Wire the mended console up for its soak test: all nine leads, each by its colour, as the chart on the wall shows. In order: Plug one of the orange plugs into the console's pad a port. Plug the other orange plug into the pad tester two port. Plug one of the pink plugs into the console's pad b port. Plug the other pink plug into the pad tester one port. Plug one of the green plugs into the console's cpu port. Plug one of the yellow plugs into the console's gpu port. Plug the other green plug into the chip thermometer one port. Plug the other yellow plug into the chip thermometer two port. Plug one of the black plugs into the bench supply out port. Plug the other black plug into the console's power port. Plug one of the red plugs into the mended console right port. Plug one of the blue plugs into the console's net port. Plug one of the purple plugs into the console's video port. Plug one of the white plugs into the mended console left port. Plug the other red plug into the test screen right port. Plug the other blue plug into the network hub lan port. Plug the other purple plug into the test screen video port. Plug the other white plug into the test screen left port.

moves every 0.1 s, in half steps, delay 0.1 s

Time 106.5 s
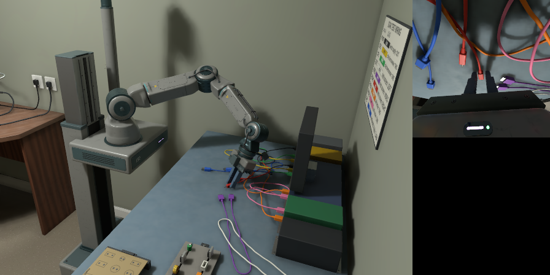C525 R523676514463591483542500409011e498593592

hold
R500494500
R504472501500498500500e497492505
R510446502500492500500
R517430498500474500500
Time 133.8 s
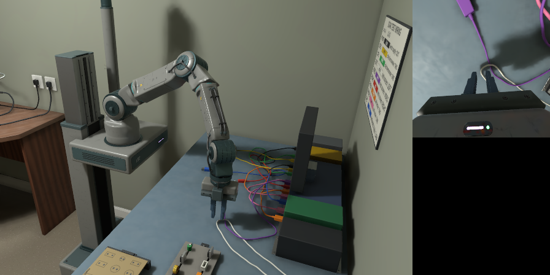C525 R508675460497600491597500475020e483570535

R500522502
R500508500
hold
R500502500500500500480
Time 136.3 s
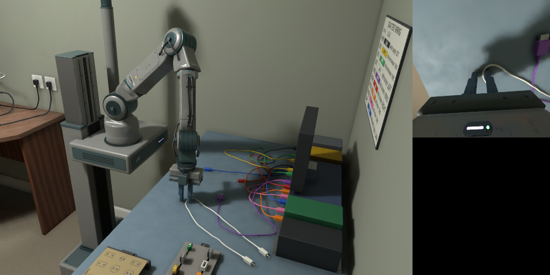C525 R479677488497599490597500476018e472550546

R500440502
R498432500
R498440500
R498456500
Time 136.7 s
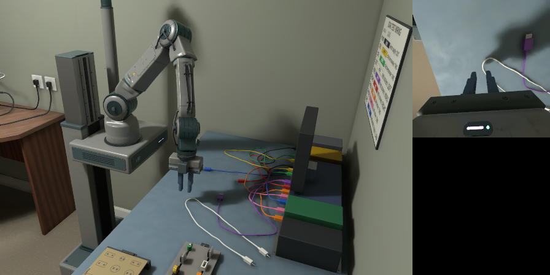C525 R479664489497599490597500476021e466542554

R500476500
R500492500500500500503
hold
hold
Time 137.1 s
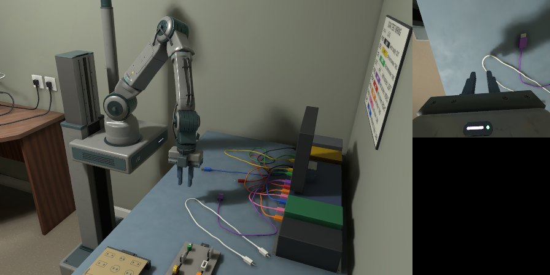C525 R479661489498599490597500475024e464541555

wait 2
R517498479496492501500
R538498460491482502500
R562498437487472501500
R576496421484464500500
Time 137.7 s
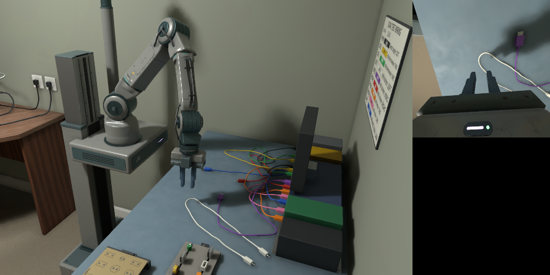C525 R484660483497599486599500484024e468544553

R586494413482460500500
R591494410482460498500
R593492409481458495500
R592492406479458495497e521542454
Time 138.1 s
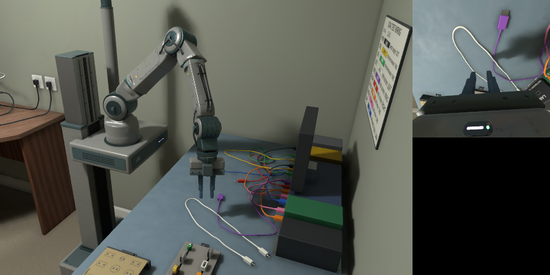C525 R500659467502597475600500509024e473550547

R593492409479458493500e516542448
R595494411481458492500e508542438
R590496412482460490500e501546433
R585504417484464488500
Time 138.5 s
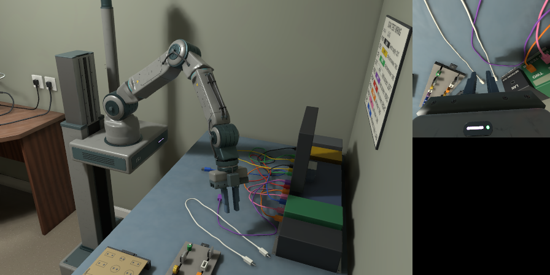C525 R522657445516592464591501542021e476562532

R577520428488472491500
R564534437492480492500
R547542456495486495500
R529538472
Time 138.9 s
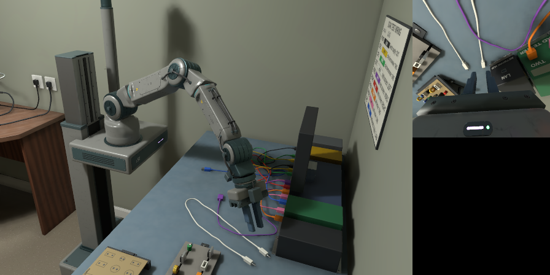C525 R537663431528588461581500559021e478576519

R515524487499498498500
hold
hold
hold
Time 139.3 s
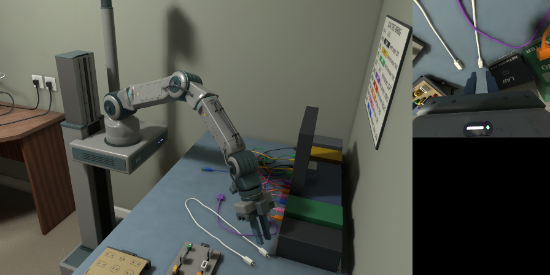C525 R540667428529587461580500560021e478580518

R500520500497500497500
R500540498
R500548500
R500540500498498500500
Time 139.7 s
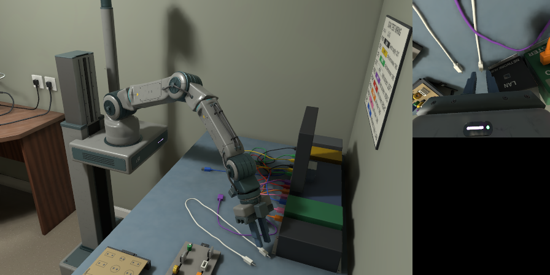C525 R540672428530586460580500560021e479583516

R498524500
R500508500500500500479
hold
hold
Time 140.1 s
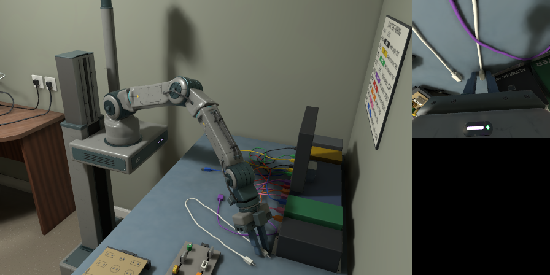C525 R540677428531586459580500561013e479584516

hold
R500496502
R499474506
R499446512500498500500
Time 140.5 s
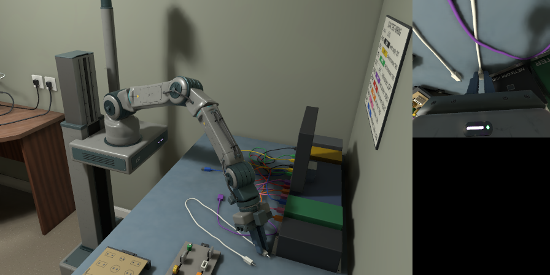C525 R540676428531586459580500561011e479584516

R504420536500494500500
R512412562500490500500
R522426591500486500500
R528450609500482500500
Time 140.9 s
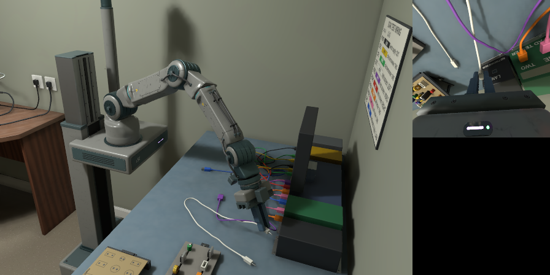C525 R542658440534586461575500566011e476567526

R531476622500480500500
R530492626501478502500
R530502628501478502500
R530504626500480500500
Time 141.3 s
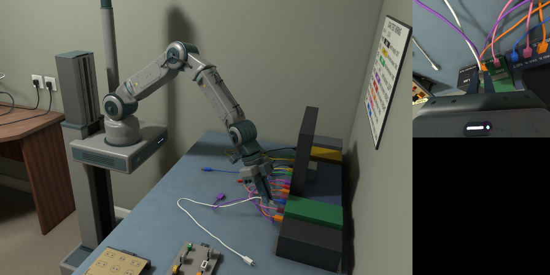C525 R549655467539586467564500577011e474557538

R530504626500480500500
R530504626502478500500e503478556
R530504628502478500500e503482556
R530504626500478502500e502484554
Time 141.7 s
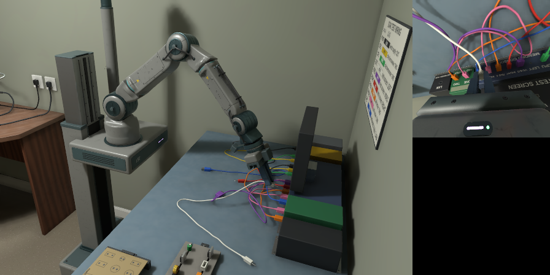C525 R556656494544586474552500586011e475551550

R531508622500480502500e505492548
R535514615502482500500e512500546
R543532590502484500500
R548546558500488500500
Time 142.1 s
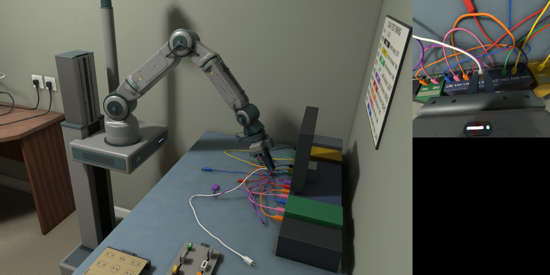C525 R564660517546587480539500592011e478552559

R545552525500492500500
R536544506
R519524498
hold
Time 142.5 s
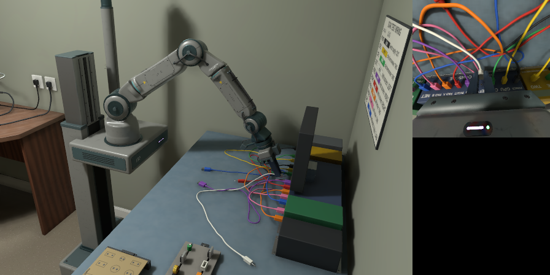C525 R571669520546587482536500593011e484560559

hold
hold
hold
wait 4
R511498490498498500500
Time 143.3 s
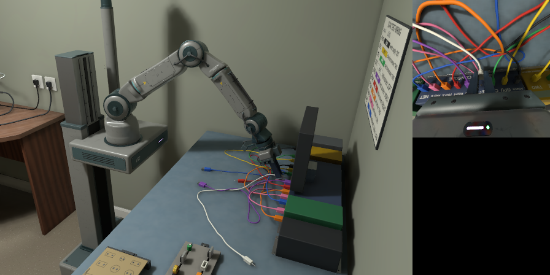C525 R571668520547587482536500593011e484560559

R523496483
R524496483498498500500
R519498490
R516500493
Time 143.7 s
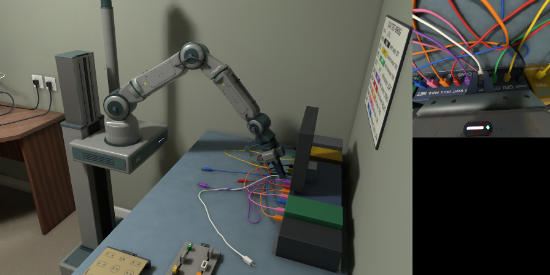C525 R575668518547586481535501594011e486562558

R518500494
R518500494
R520502492499500498500
R523502491
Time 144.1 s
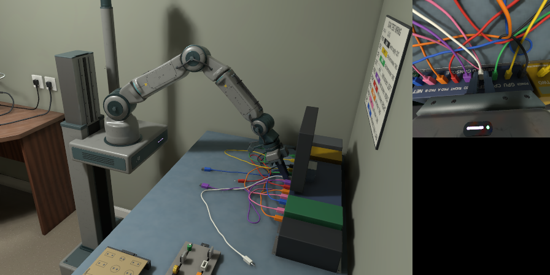C525 R578668516547586481535502594011e487565558

R525502489499500496500
R523502491
hold
R507502497499500498500
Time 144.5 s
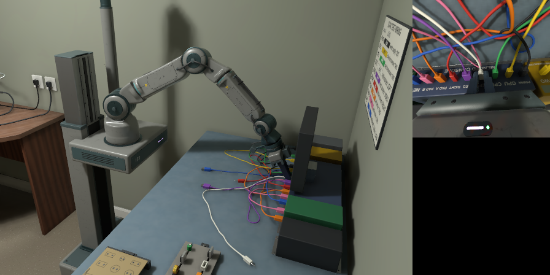C525 R580668516547586481534502594011e488566558

R500500500
R498500501500500500500
hold
hold
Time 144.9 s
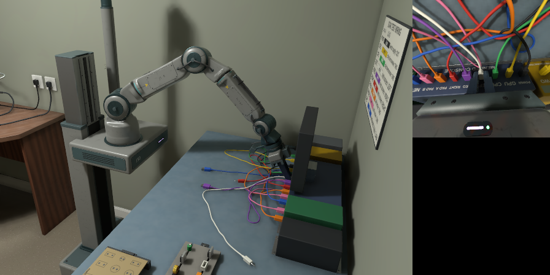C525 R580668516547586481534502594011e488566558

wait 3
R496500501
hold
hold
R496500501500500500510
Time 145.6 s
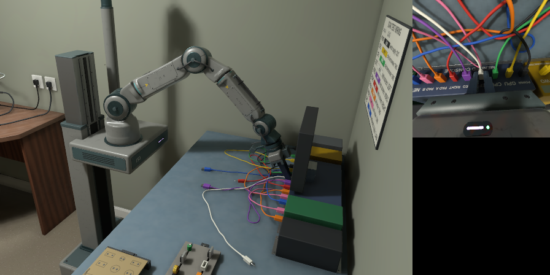C525 R580668516547586481534502594011e488566558

R496500501500500500507
hold
hold
R500496502
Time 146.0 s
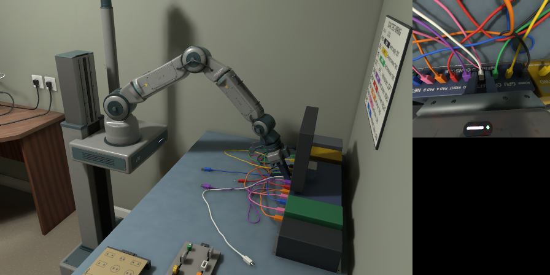C525 R579668516548586481534502594018e487565558

R488476506
R473452510500504500500
R454440512500520502500
R444444511500538502500
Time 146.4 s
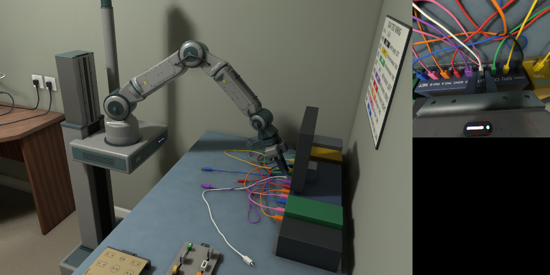C525 R573660518546586478540502592018e483558563

R447468508500554502500
R452490501501564502500
R457504498500568502500
R457504498500570502500
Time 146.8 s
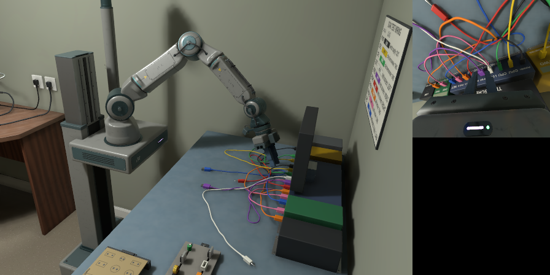C525 R563655519533586462575501567018e483559585

R457502500498570501500
R457502500498570501500
R456504502498568501500e518568564
R456504504500568502503
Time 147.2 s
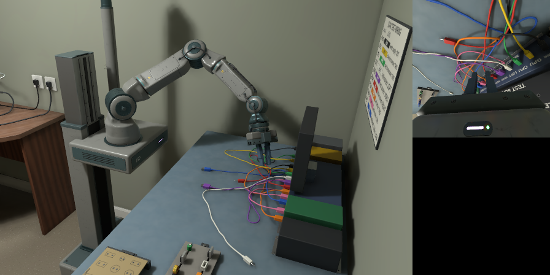C525 R555655519514586452596500528018e485568598

R455504506500568502500
R456502504500568502500
R456502504500568502500
R457502506500568502500
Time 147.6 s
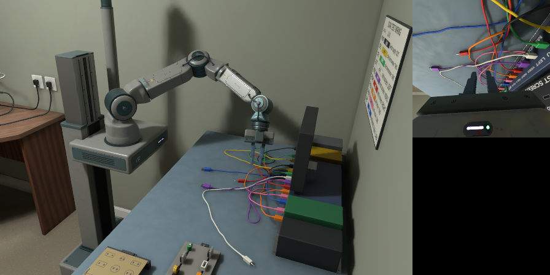C525 R545656521486586452596501472021e490581605

R457502508500568502500
R458502511500568500500
R458502511500568500500e517528481
R458502511500568502500
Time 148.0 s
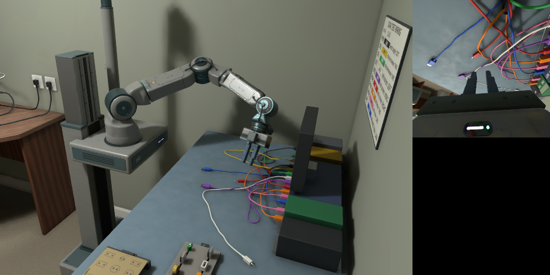C525 R536656523465587465571500429021e493587602

R460502513500568502500
R460500511500568502500
R464502512500568500500
R473508510500564500500
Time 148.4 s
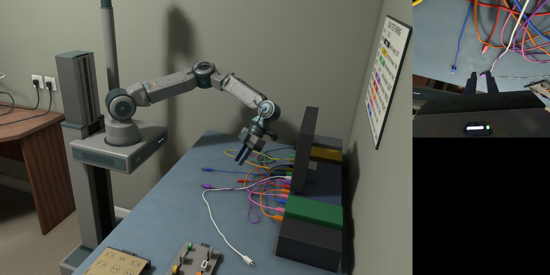C525 R528657526452587486528500404021e496590596

R500526500500552502500
R527542488500540502500
R541546483502522500500
R539538484
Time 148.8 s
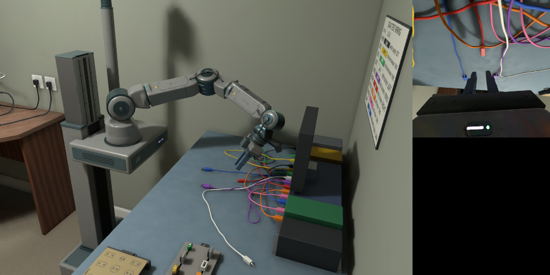C525 R530663524449586500499500400021e499594588

R522522493
R509508498
hold
hold
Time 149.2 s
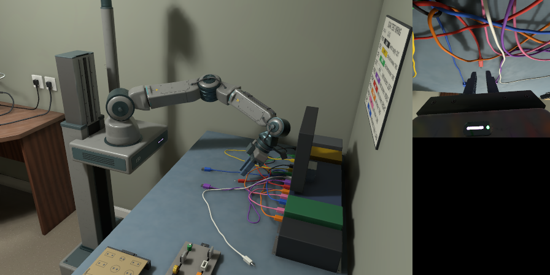C525 R534667523450586501498500400021e501599581

hold
R500500500
R502500499
R502500499500502500500
hold
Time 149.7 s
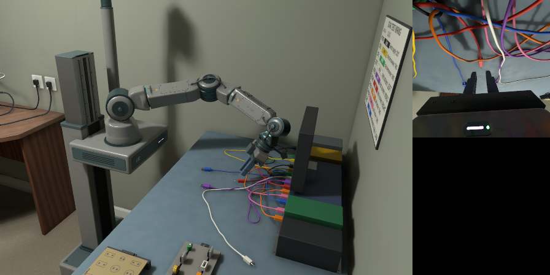C525 R535667523450587501498500400021e501599581

hold
hold
R500520500499502498500e503514505
R502542500e503526505
R502548500499502498500e503526503
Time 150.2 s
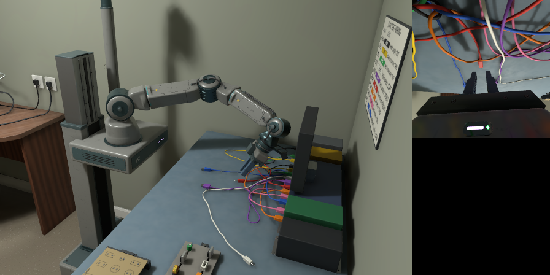C525 R535670523451587501497500400021e501602581

R500540498e505522497
R498522500
R500508500500500500479
hold
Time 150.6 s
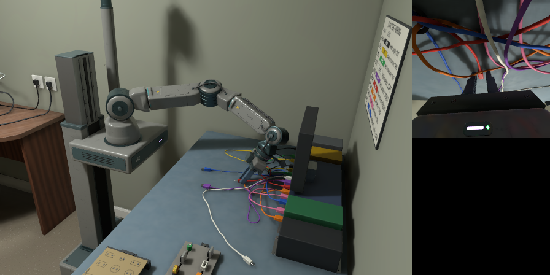C525 R535677523451587501496499400021e502605581

hold
hold
R500496500
R502474499
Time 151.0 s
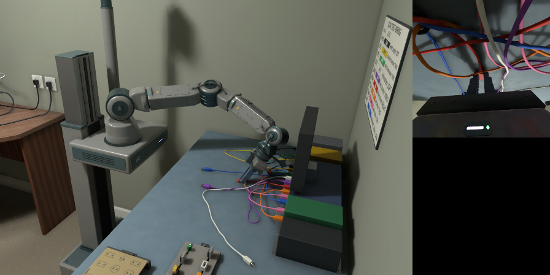C525 R535676523451587501496499400011e502605581

R507446497500494500500
R509428490500474500500
R510424482500454500500
R510438476500442500500
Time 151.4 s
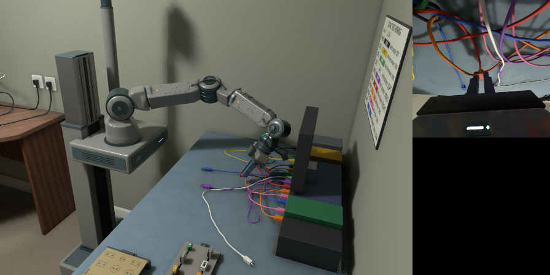C525 R536667522451587498504499400011e501600582

R510456474500436500500e488474534
R512470474500434500500e487480540
R514476477500434500500e485476540
R514476475500434498500e483468537
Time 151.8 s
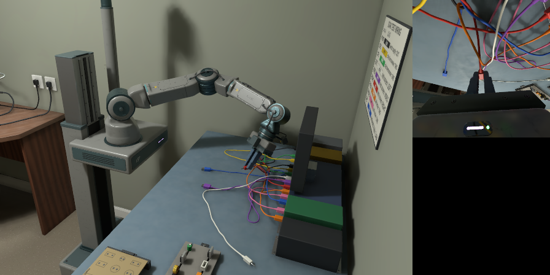C525 R539656516458587474553500415011e498592590

R514478477500434498500
R516478477498434500500
R515478479498434500500
R515476479500434498500
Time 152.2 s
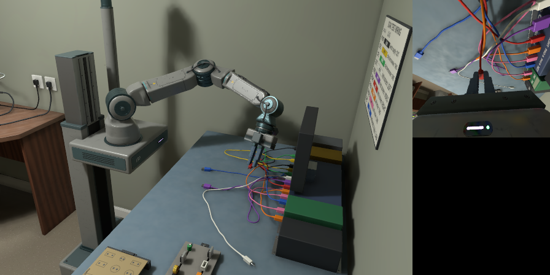C525 R542652512473587459583500445011e495586595

R517476479500434498500
R517476479500434500500
R518476484500434500500
R516474483500434498500
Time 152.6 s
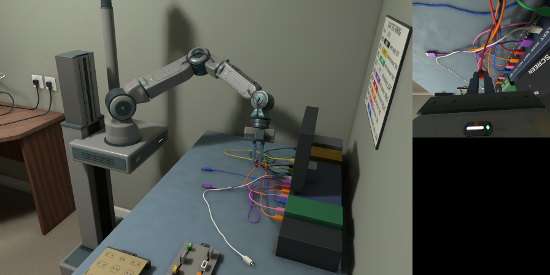C525 R546646507498587451600500496011e487570596

R516474483500434498500
R516476483500436498500
R518476486500434498500
R517474488500434498500
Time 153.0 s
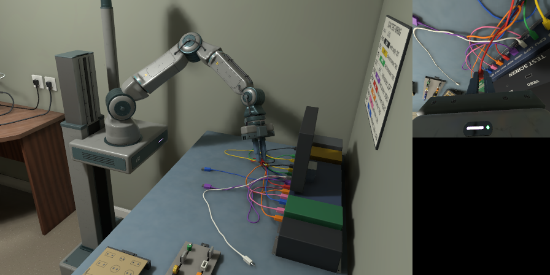C525 R549642503521587455590500543011e479554584

R515474487500434498500e453442413
R515476489500434498500
R519482488500436498500
R531502483500444498500
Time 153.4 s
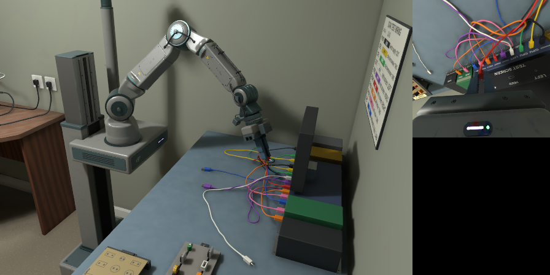C525 R552637501540586470560500580011e469544565

R542526479502456499500
R543544483502474499500
R534542487502488500500
R520528494500496500500
